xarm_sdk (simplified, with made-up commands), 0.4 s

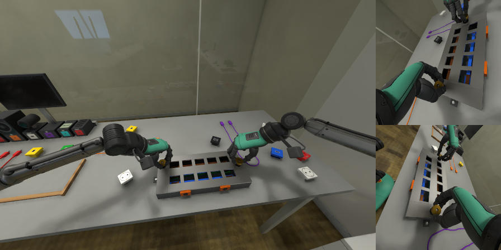R 480 -159 871, 0 -1 -100, 17 99 -1, 19, tips 10 30 124, 25 64 126, 6 65 125, -10 40 58, -21 40 53. L 442 139 870, 0 -1 -100, -81 59 0, 13, tips 21 -33 123, 26 -57 123, 7 -67 125, -10 -40 59, -21 -40 53. Base. Head 5 29. Camera 158 8 1281, 79 8 -61, 9 -100 -2
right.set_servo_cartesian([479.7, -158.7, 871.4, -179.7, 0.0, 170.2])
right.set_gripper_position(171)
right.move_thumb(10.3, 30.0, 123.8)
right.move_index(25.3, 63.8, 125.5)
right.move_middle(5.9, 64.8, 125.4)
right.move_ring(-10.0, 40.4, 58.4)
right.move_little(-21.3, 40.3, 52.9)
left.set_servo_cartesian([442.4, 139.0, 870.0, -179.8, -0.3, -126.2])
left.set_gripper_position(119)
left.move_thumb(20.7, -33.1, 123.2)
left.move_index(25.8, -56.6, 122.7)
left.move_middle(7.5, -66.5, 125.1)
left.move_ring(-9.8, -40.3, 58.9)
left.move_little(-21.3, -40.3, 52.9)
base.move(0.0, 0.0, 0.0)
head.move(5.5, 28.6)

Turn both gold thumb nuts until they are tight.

right.set_servo_cartesian([479.3, -158.6, 871.2, -180.1, -0.1, 149.1])
right.set_gripper_position(56)
right.move_thumb(19.9, 48.1, 118.6)
right.move_index(21.7, 54.0, 122.6)
right.move_middle(6.0, 55.5, 122.4)
right.move_ring(-9.8, 43.2, 55.8)
right.move_little(-21.3, 41.3, 50.9)
left.set_servo_cartesian([446.4, 141.4, 870.7, -179.1, -0.3, -132.7])
left.set_gripper_position(25)
left.move_thumb(9.7, -41.6, 120.4)
left.move_index(23.4, -60.0, 124.1)
left.move_middle(5.8, -57.3, 122.2)
left.move_ring(-9.8, -41.1, 56.6)
left.move_little(-21.3, -41.3, 50.9)
base.move(0.1, 0.0, 0.0)
